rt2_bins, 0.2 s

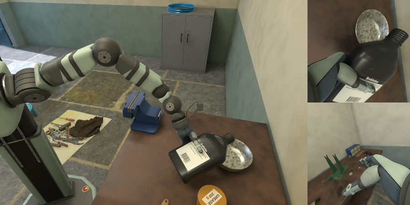R 476 -34 384, 29 85 -45, 94 -33 -1, 81, tips 13 -10 103, 18 89 104, 3 90 105, -11 90 102. L 420 705 95, 97 0 -23, 22 -30 93, 53, tips 13 9 103, 19 -57 107, 3 -58 104, -12 -58 103. Camera 755 417 644, -75 27 -60, 35 93 -2

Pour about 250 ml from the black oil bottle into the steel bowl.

0 128 128 128 128 128 128 0 128 128 128 128 128 128 128 128 128 128 128 128 128 128 128 126 128 128 133 128 128 128 128 128 128 128 128 128 128 128 128
